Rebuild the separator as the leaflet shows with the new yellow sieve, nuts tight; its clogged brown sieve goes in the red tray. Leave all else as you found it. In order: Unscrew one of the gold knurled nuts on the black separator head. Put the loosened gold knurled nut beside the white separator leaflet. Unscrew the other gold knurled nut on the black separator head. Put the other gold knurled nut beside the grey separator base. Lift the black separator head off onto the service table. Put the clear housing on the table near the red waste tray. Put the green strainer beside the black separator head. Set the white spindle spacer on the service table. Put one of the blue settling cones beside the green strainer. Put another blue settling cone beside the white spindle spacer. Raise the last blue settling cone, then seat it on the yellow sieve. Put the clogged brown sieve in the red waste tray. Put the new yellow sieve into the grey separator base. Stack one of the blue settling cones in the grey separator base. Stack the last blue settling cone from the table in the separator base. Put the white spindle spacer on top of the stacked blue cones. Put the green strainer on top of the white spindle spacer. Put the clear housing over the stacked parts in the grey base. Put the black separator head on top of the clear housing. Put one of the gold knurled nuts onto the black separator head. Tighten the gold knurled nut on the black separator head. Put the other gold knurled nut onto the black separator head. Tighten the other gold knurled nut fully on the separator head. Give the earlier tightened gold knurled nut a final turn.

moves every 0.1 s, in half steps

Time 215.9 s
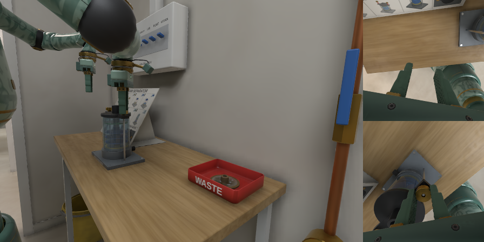C508 R452518401500600500511500401024e466472331 L398501458499600500532501405038e330441481

hold
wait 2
R500500498500500500500
R500500498500512500500
R500500498500524500500
R500500500500532500500
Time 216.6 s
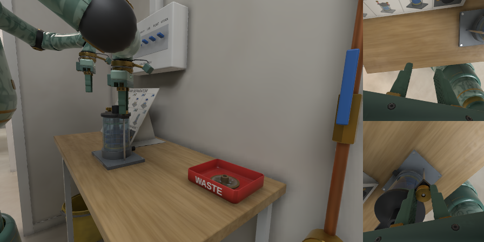C508 R452518401500600500504500400024e467472331 L397501458499600500532501405038e330441481

R500500500500534500500
R500500500500524500500
R500500500500510500514
hold
hold
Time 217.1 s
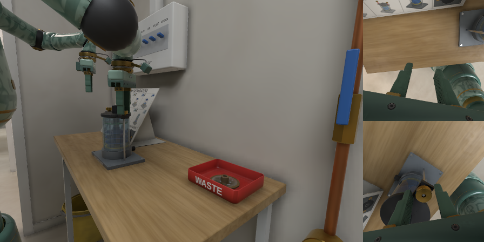C508 R452518401501600500489500401038e467471331 L398501458499600500532501405038e330441481

R498498498
R498496498
R500486500
R502470498
R505448488e520472495
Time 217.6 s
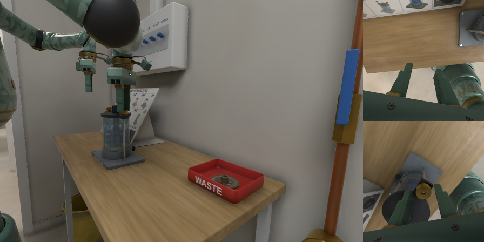C508 R452515401501600500489500401038e468469331 L398501458499600500532501405038e330441481

R514434473e529462482
R532448440e534466446
R550472408e532478406
R559486392e522484386
R559488392e512484385
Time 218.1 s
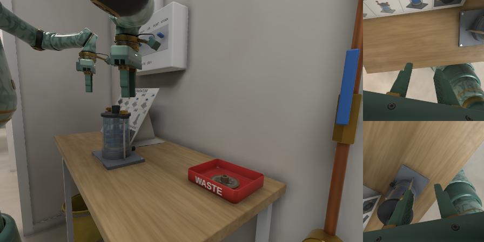C508 R461504383501600501488501401038e476462313 L398501458499600500532501405038e330441481

R554490402
R546492417
R534494440
R522496462
R509498481
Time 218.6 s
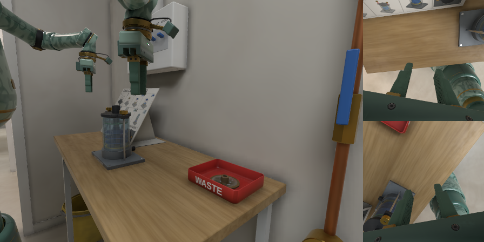C508 R472502365500600500489500401038e476458293 L398501458499600500532501405038e329441481

hold
hold
hold
hold
hold
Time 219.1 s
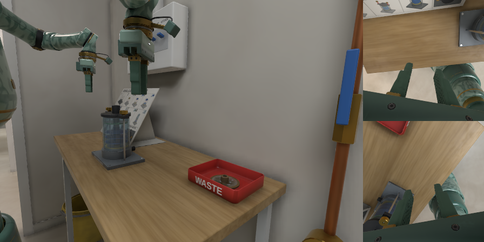C508 R472502363500600500489500401038e476458292 L398501458499600500532501405038e330441481

hold
hold
hold
hold
hold
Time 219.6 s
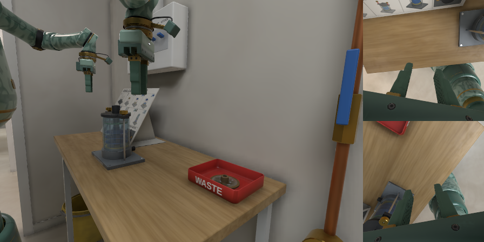C508 R472502363500600500489500401038e476458292 L398501458499600500532501405038e330441481

done
